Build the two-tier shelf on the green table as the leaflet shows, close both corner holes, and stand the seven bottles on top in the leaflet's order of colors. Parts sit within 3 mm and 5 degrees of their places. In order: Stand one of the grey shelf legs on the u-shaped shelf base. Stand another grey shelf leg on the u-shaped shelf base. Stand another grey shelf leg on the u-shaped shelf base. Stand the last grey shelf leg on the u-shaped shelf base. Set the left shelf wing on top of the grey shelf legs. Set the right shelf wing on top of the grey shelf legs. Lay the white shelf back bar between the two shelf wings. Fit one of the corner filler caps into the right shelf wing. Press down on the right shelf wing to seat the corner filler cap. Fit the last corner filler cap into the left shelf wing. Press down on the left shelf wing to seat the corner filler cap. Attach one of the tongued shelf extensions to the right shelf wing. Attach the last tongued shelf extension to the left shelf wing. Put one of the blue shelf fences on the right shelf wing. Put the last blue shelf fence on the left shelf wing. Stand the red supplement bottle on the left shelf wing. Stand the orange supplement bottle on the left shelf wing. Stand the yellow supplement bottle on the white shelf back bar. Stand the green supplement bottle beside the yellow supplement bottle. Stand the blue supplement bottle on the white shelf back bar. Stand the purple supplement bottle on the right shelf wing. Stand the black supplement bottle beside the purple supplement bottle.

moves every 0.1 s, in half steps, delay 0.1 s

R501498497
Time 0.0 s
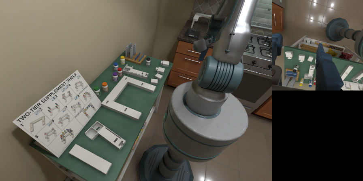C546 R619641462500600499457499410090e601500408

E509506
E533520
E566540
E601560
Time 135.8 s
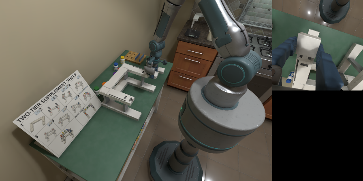C546 R537673446500600500459500409057e558519423

R501520497
hold
hold
hold
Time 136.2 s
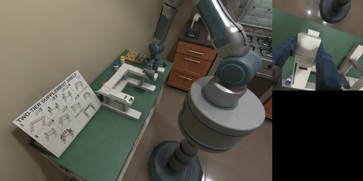C546 R537675446500600500459500409057e557520425

R501500497
R501500497500502500511
hold
hold
R501498497
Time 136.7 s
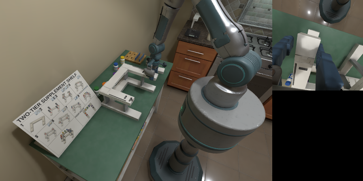C546 R537676446500600500459500409068e556521425

R501496497
R500484496
R499466494500498500500
R505442502
R513430518
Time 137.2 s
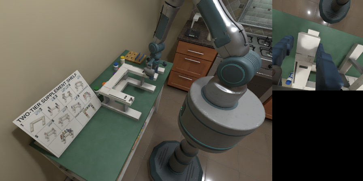C546 R536672446500600500459500409068e559516422

R527442556500498500500
R540470587500496500500
R549500605500494500500
R550518605
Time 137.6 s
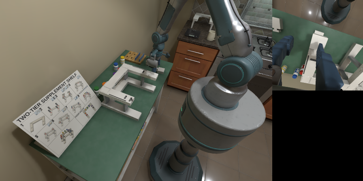C546 R542662459499600500461500408068e569514426

R548536599501496497500
R545550594501496497500
R543560590502496499500
R544562590504496499500
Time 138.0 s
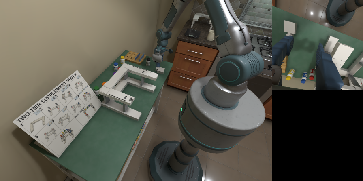C546 R552671480500600499464499407068e574525440

R545564588504496499500
R541566585502496499500
R536570574502496499500
R529570562
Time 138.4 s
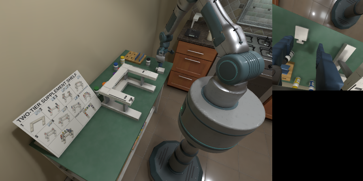C546 R560685498500600499467499406068e578541453

R517564536504498501500
R508552516
R503530501
R501510497502500499500
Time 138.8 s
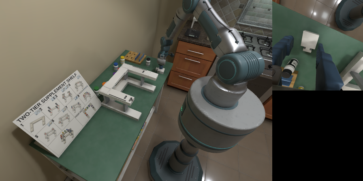C546 R563697505500600500468500405068e579552458

hold
hold
R499516496
R499534496
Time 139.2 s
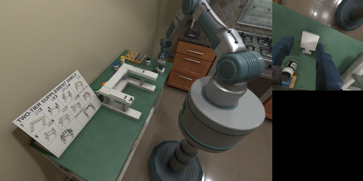C546 R563698506500600500468500405068e579553458

R501544496
R501538497
R502530499
R503518501
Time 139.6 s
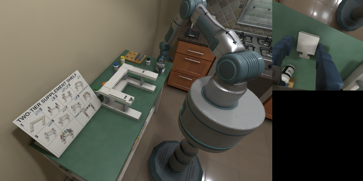C546 R563707505501600500468500405068e578561460

R503508501
hold
hold
R499496498501500502460
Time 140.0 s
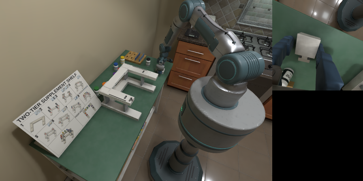C546 R563709506501600500468500405068e579562460

R499496498501500502460
R502496499500500500460
R501496497500500500490
R501498497500500500490
